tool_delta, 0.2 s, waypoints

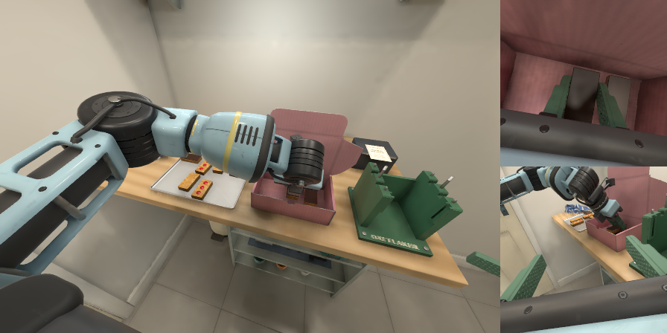R 295 259 53, -75 7 66, 66 -1 75, 110. L 135 365 360, 16 83 54, 96 -1 -28, 36. Base. Head 17 39. Camera 402, 0 63 77, 100 0 0

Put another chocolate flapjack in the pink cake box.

R500500500 L495499511500500500498
